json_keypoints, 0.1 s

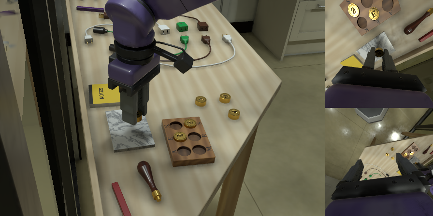R 423 25 289, 0 0 -100, 0 100 0, 94. L 642 287 59, 0 0 -100, 0 100 0, 24. Camera 334 753 504, 37 -70 -61, -86 -51 5
{"right": {"points": [422.9, 25.2, 408.9, 422.9, -31.8, 288.9, 423.0, 82.2, 288.9]}, "left": {"points": [642.9, 286.8, 179.0, 642.4, 308.8, 59.1, 642.4, 264.9, 59.0]}}

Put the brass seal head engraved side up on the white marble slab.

{"right": {"points": [423.1, 25.3, 408.9, 423.1, -31.7, 288.9, 423.2, 82.3, 288.9]}, "left": {"points": [661.2, 278.8, 163.8, 660.7, 296.3, 43.8, 660.7, 261.3, 43.8]}}
